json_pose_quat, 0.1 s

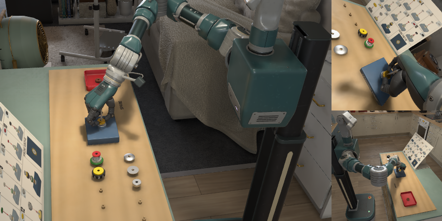R 514 -55 48, 0 0 -100, 82 57 0, 10, tips 18 29 107, 18 64 108, 6 45 63, -10 42 56, -22 42 51. Base. Camera 504 1054 894, -14 -80 -58, -99 13 7
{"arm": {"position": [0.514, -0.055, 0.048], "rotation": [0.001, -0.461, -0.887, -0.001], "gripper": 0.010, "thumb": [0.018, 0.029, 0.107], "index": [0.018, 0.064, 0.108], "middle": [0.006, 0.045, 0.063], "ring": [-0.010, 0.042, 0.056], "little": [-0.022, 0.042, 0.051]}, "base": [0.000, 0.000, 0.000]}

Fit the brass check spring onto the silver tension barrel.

{"arm": {"position": [0.514, -0.054, 0.044], "rotation": [0.001, -0.461, -0.887, -0.002], "gripper": 0.012, "thumb": [0.018, 0.027, 0.107], "index": [0.018, 0.065, 0.108], "ring": [-0.010, 0.041, 0.056], "little": [-0.021, 0.041, 0.051]}}
